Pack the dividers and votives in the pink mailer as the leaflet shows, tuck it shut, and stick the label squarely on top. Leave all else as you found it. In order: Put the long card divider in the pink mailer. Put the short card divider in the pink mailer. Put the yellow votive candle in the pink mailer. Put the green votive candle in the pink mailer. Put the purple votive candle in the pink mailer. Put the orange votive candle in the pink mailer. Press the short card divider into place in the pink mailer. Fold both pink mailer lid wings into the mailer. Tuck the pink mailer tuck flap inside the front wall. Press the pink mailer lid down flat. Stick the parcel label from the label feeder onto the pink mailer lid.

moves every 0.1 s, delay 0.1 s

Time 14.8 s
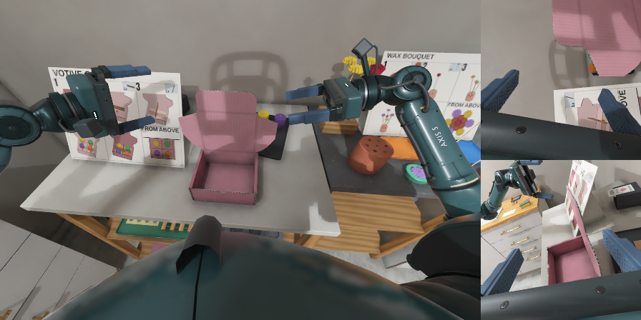C549 R527558343404526510514514598110e608583280 L450552351564517575463592510110e378570252 E491549

L504460517556497536500e497482512
L503458508556496536500e496484508
L506460499555497536500
L510465490554498537500
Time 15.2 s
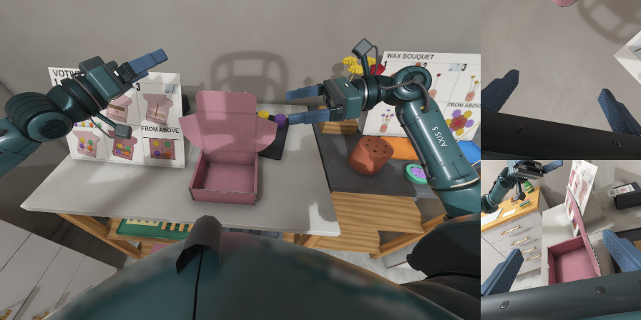C549 R527558343404526510514514598110e608583280 L453535357560485579426526561110e376563257 E491549

L514472482553499536500
L519482475552501536500
L522493471551503536500
L523503469549505535500
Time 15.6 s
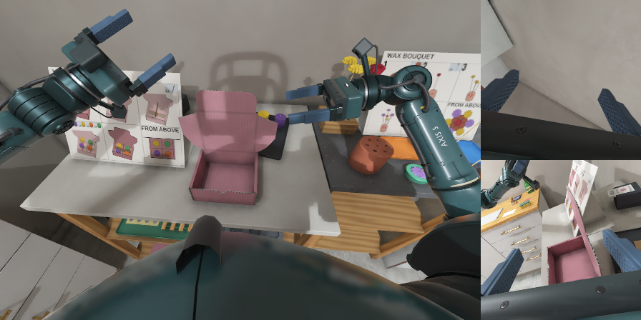C549 R527558343404526510514514598110e608583280 L461524347577467554442429540110e375557258 E491549

L524514468546507534500
L523523469544509533500
L521530471542512531500
L519535474540513529500e502491509
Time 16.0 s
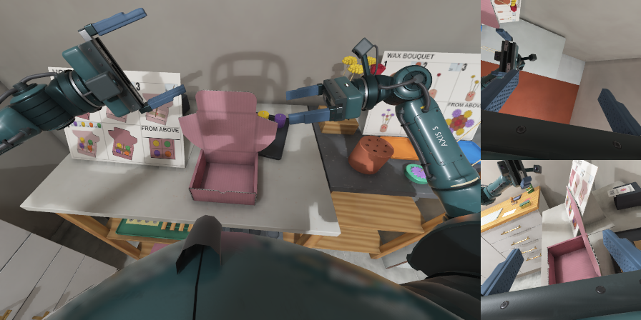C549 R527558343404526510514514598110e608583280 L470532335594481529483402491110e374553260 E491549

L515539478537514528500e503489511
L512540482535515526500e504491512
L510540486532515524500
L507538489530515522500
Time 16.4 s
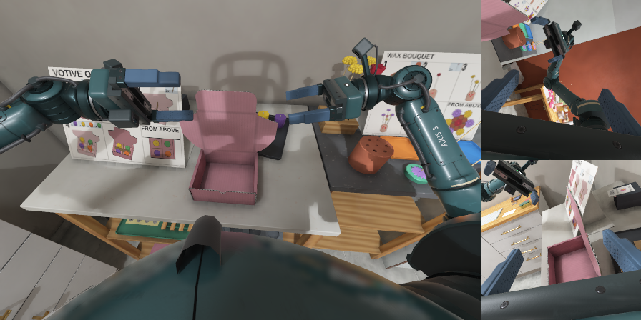C549 R527558343404526510514514598110e608583280 L477551326598517504515425435110e376549265 E491549

L505536492528516521500
L502533496525516520500
L501530498523515518500
L499527500521514516500
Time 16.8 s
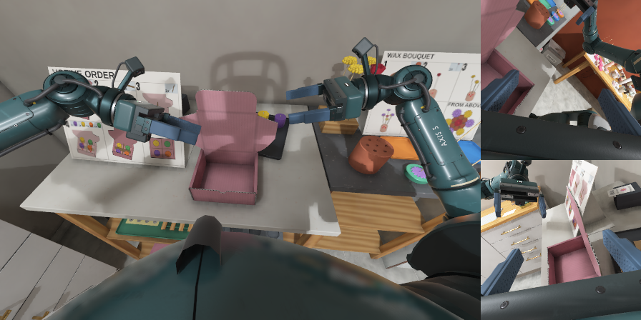C549 R527558343404526510514514598110e608583280 L479564324590543495515457411110e380547271 E491549

L498524502518513515500
L497521503516512513500
L497518503514511511500
L496514503512510510500
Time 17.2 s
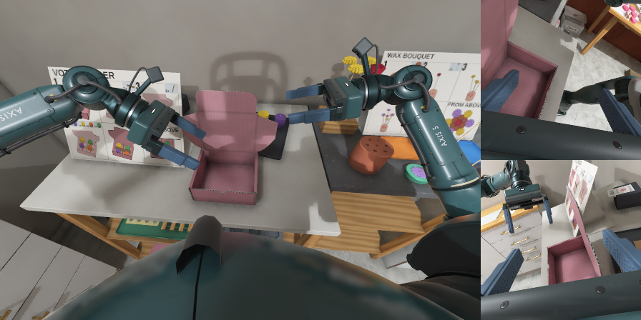C549 R527558343404526510514514598110e608583280 L478575325576565493501487401110e383546276 E491549

L496511504510508509500
L497508503507506507500
L498506502505504505500
L499504502503503503500
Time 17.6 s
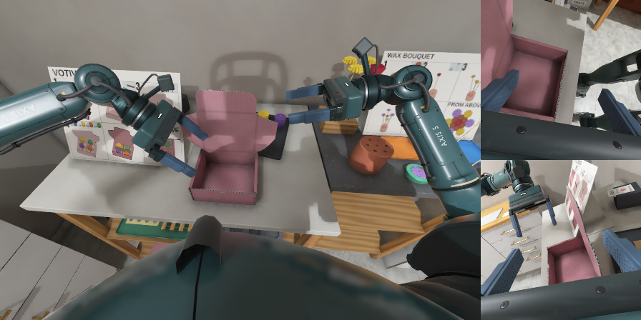C549 R527558343404526510514514598110e608583280 L476578326568573494492499400110e384544278 E491549

L500502501
hold
hold
L500500500501500500500
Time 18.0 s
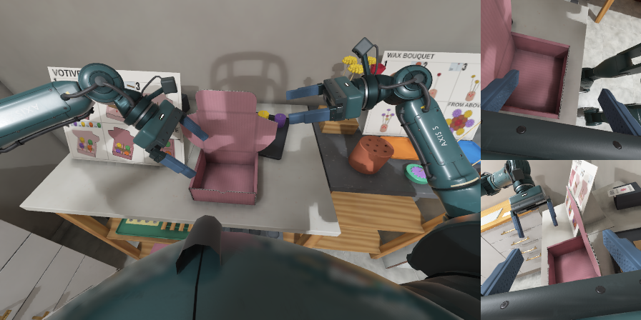C549 R527558343404526510514514598110e608583280 L476579327567574494491500400110e385544279 E491549

hold
R499501504500500500460 L500500500500500500500
R498504512500500499460
R496509525500500498460
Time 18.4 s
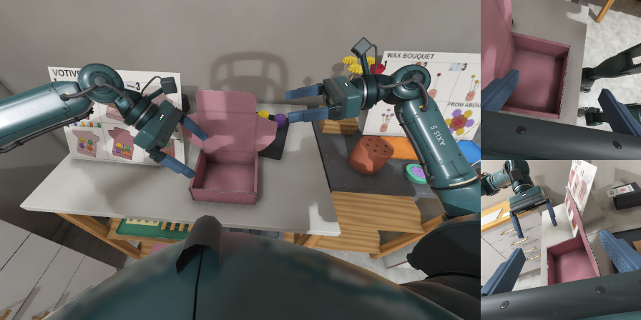C549 R527559345404527510514514598095e607583282 L476579327567574494491500400110e385544279 E491549

R493513540500499498462
R491517551501499496500
R489521555501499493500
R487525554502499488500
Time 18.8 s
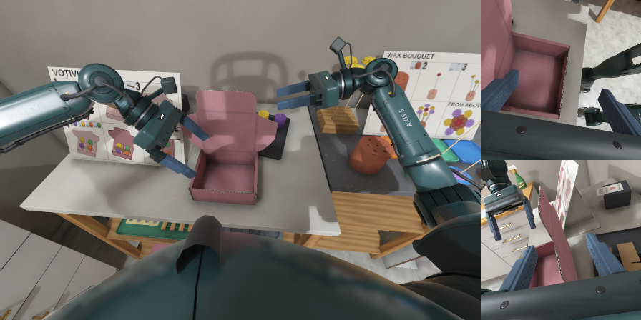C549 R522568368406534508513512598057e596580296 L476579327567574494491500400110e385544279 E491549

R484530552503499482500
R481534549503498477500
R480537547503497473500
R483533540503497474500
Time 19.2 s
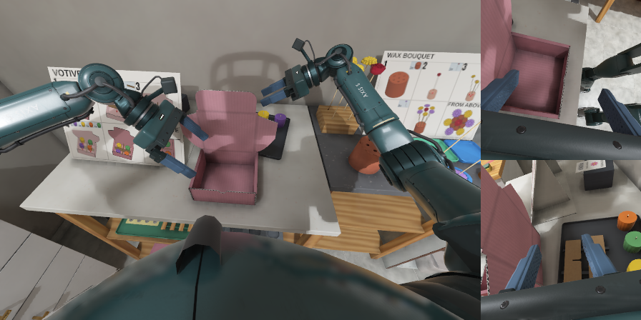C549 R515581387420560506511505599057e579566314 L476579327567574494491500400110e385544279 E491549

R488524528503498480500
R494514516503499488500
R499506507
R501501503501501498500
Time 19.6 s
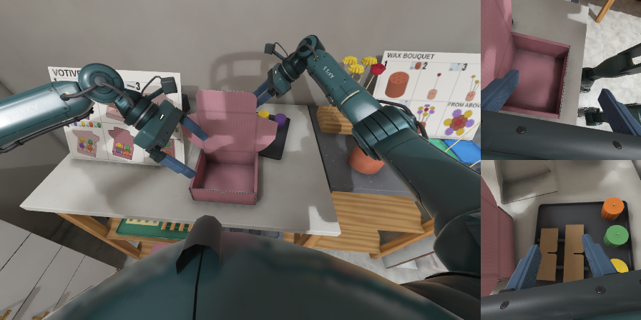C549 R512588395433574506509500600057e568558320 L476579327567574494491500400110e385544279 E491549

R500500501500501499500
hold
hold
hold
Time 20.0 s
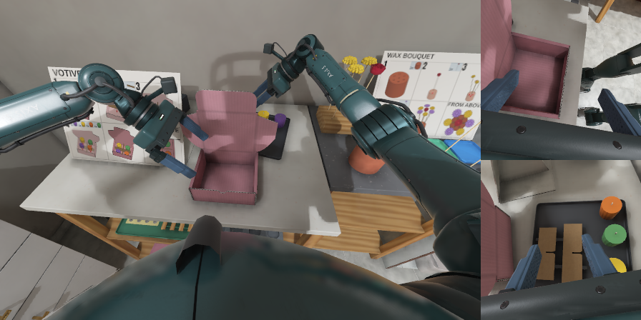C549 R512588395434574506509500600057e568557320 L476579327567574494491500400110e385544279 E491549

hold
R501500499
hold
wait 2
R503504500500501501500
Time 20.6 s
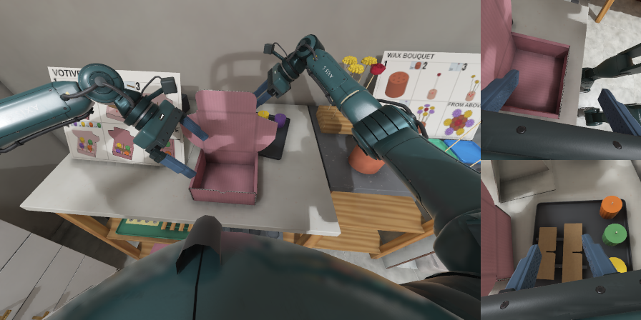C549 R512588394434574506509500600057e569558320 L476579327567574494491500400110e385544279 E491549

R507509499500503501500
R513517498500506501500 L500500500
R518524497501509502500
R522528496501511503500
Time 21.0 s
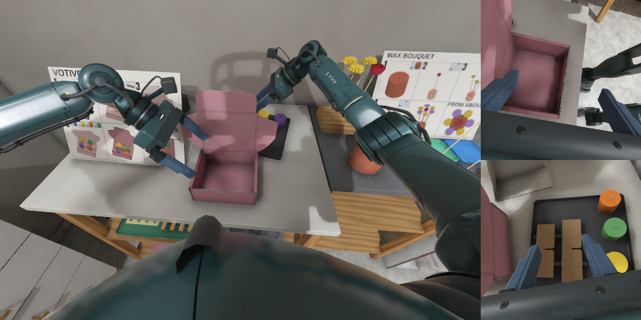C549 R516593394433574511516500599057e575565316 L476579327567574494491500400110e385544279 E491549

R523528496500511503500
R517522497500508502500e514519485
R511515498500505502500
R505507499
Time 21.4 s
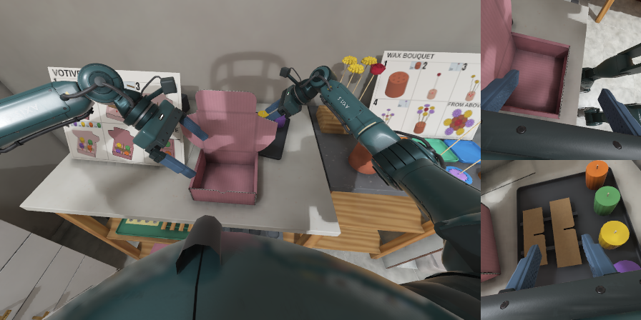C549 R524604392433571521529500596057e583573309 L476579327567574494491500400110e385544279 E491549

hold
hold
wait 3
R499500500
hold
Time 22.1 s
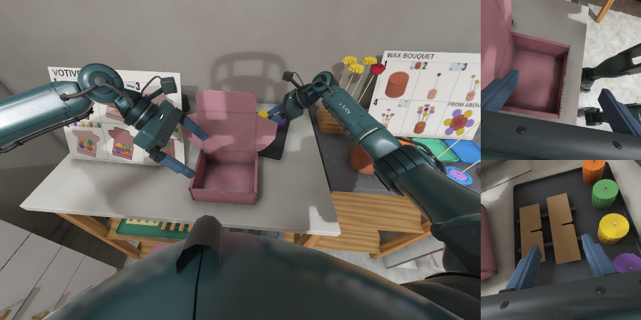C549 R525605392432571521530500595057e583573309 L476579327567574494491500400110e385544279 E491549

hold
hold
R498508500
R496516501
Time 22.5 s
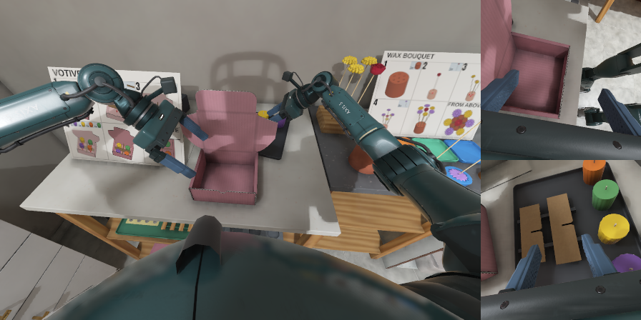C549 R525606392432571521530500595057e582574309 L476579327567574494491500400110e385544279 E491549

R493526501
R492531502
R494530501
R498523500
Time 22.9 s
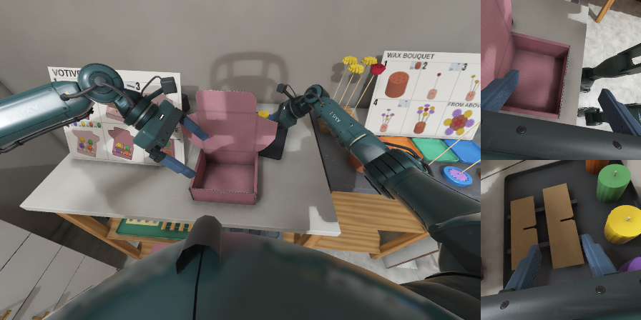C549 R522619393432571521530501595057e578577309 L476579326567574494491500400110e385544278 E491549

R500515500
R501509500
R500505500
hold
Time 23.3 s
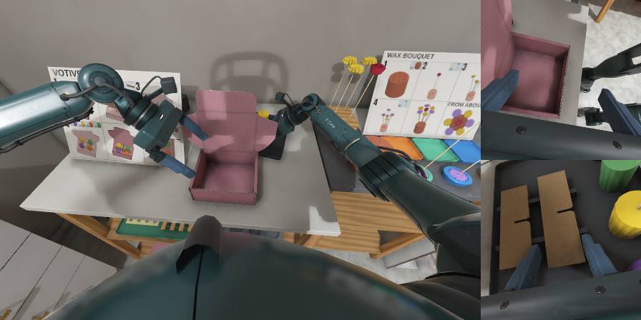C549 R522623393432571521530500595057e577578308 L476579327567574494491500400110e385544279 E491549

hold
R500499500500501500486
hold
hold
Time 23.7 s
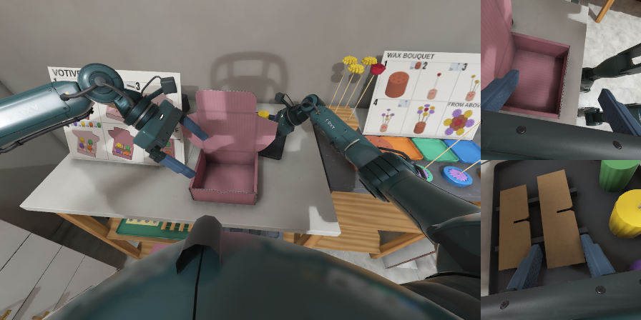C549 R522623393433571522531500595047e577578308 L476579327567574494491500400110e385544279 E491549

hold
hold
R500501501500500500493
R500501501500500500504
hold
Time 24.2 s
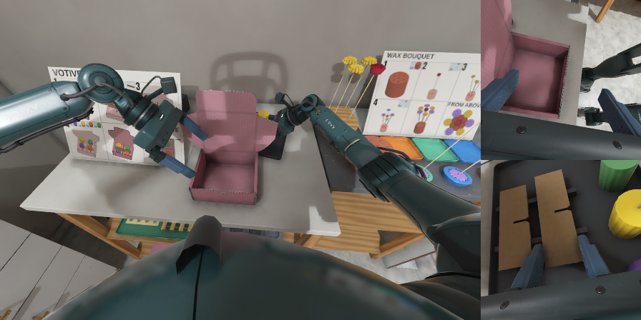C549 R522623393432570522531501595047e577578309 L476579327567574494491500400110e385544279 E491549

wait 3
R500492500 L503501500497498499460
R501482499501499499500 L507503499494495497460
R507473494502497499500 L512506498489491494460
R517471488504493500500 L517507497484487492460
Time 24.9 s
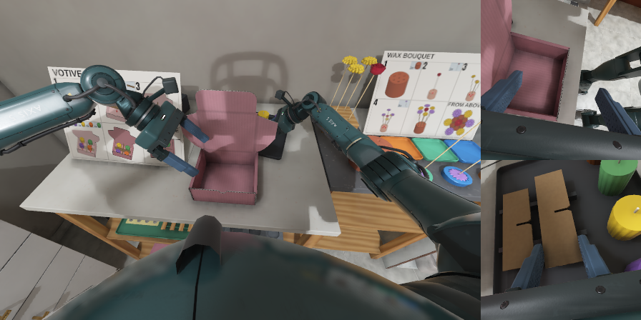C549 R522618392433571522530499595047e580577308 L478580326569572493496494400092e385546279 E491549

R531479478508487500500 L520508498481485490462
R543489469511481500500 L522508498480484489500
R549494463512479500500 L522508498480483490500
R550494462513478500500e536501471 L521508499480483490500
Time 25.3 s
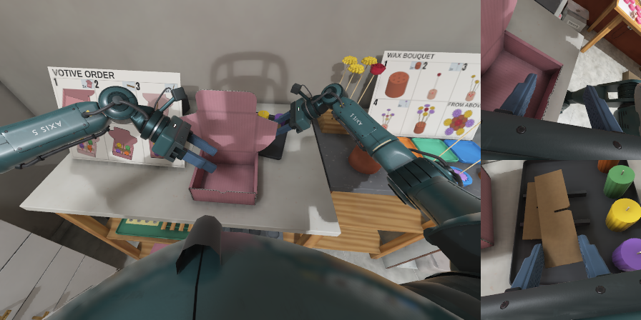C549 R537610382429569517510486599047e597577299 L487584325581557492515465408056e387553279 E491549

R551494462513478500500 L521509499480484489500
R549493462513477500500 L521509499480484489500e504514498
R540490459514476500500 L520509500480484490500
R525487457514477500500 L519508500481485490500
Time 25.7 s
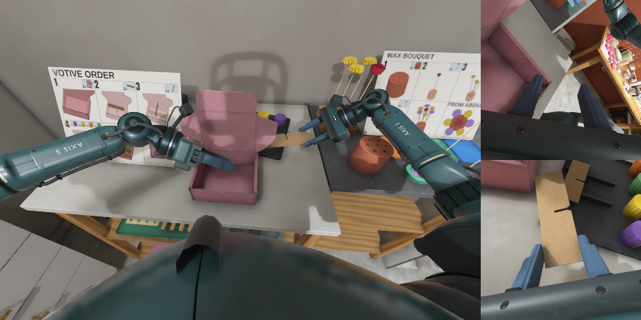C549 R560606363426566505474463589047e611575286 L497588325592540499528433431050e389560278 E491549

R494486461512480499500 L514506500485488492500
R464485467510483499500 L509504500490492495500
R449485470509484500500 L504503500495496498500
R446485472508486500500 L501501500499498499500
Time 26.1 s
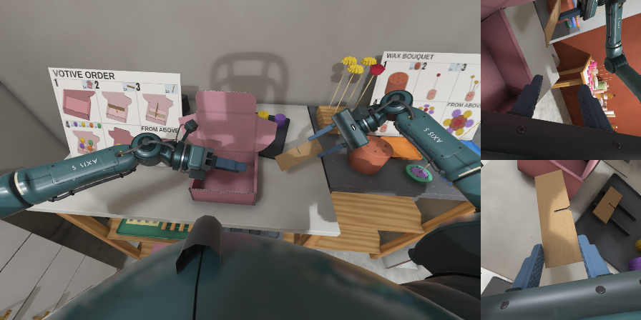C549 R549599348426568497451450572047e615573280 L502591325595532505530420448050e390564278 E491549

R445485473508487500500
R448486475508487501500
R459488480506489501500
R473492487504493500500
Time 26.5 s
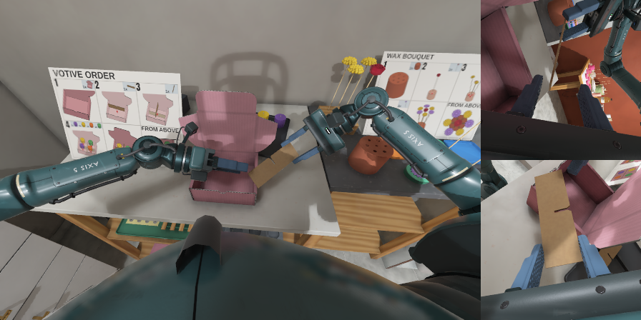C549 R529594338427568491440444557047e610577285 L502591325595532506530420447050e390564277 E491549

R487496493502497500500
R496499498
hold
hold
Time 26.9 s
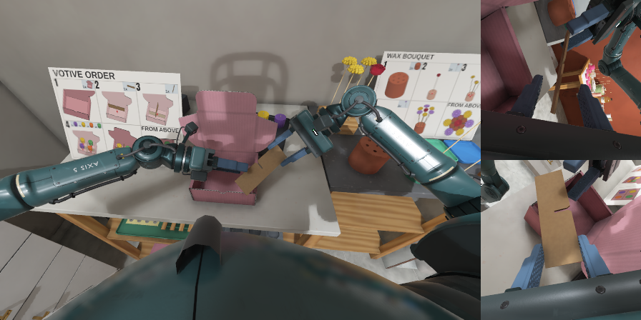C549 R524592336428568490438442553047e609577286 L502590325595532506530420447050e390564277 E491549

hold
hold
L507502500500501500486
L513505500501501500468
L517506500
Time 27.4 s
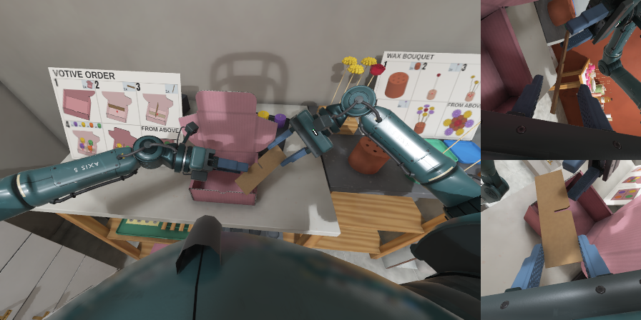C549 R524593336428568490438442553047e609577286 L504591325595532505529420447040e392565279 E491549

L517506501
L514504501
L509503501500500500482
hold
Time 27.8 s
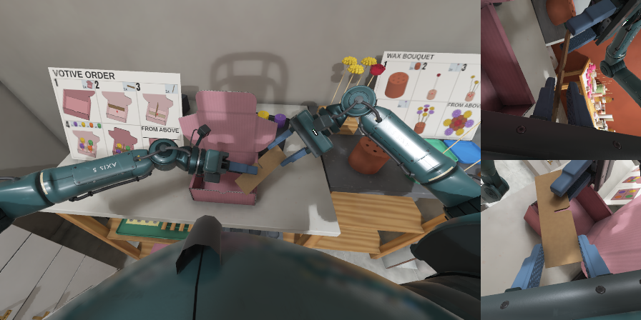C549 R524593336428568490438442553047e609577286 L510593326595532505529421446009e396566282 E491549

L501501500
hold
R500500500500500500517
hold
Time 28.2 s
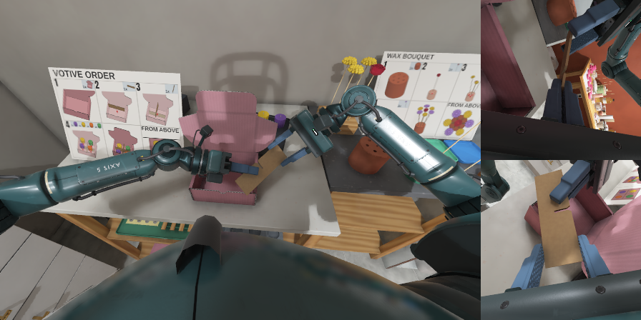C549 R524592336428569489438443553047e609577286 L511594326595532505530421447002e396566282 E491549

hold
hold
hold
hold
L500500500
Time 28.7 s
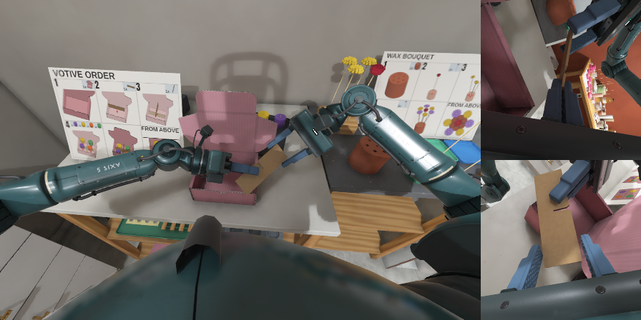C549 R524592336428569490438443553063e609577286 L511594326595532505529421446002e396566282 E491549

hold
R501499500
R506494501e501500499
R514489503500501500493
R525490508496507501500 L497500501503502501500
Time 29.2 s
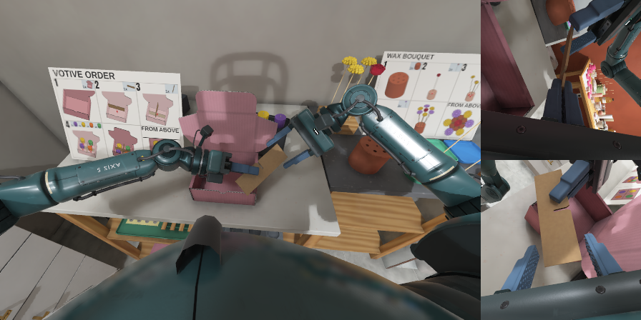C549 R527590336428568490438443554064e610576285 L511594326595531505529421446002e396566282 E491549

R532496514491514501500 L494501502507506504500
R524505525486521501500 L489501504513511507500
R511512535483526500500 L485501505519515510500
R499515541482528500500 L481502506523517512500
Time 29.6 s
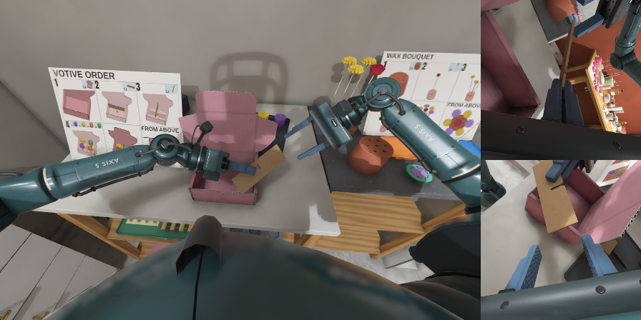C549 R537591345425567497454452575057e612574284 L507594327592539499528432432002e396563284 E491549

R492516543483528500500 L480503507525519513500
R488516544483529501500 L478504510525520514500
R484516543482529501500 L476505512525520514500
R474518539482529500500 L471509517525519513500
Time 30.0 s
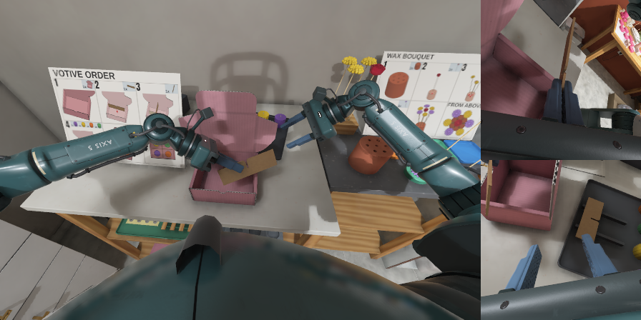C549 R533598363427567510492476597057e603577292 L498595330581558492515467407002e396557286 E491549

R466519534484527500500 L469513522523518512500
R469515525488521500500 L474511519517514510500
R478510516492514500500 L483507513512509507500
R488505507496508500500 L492504506506505503500
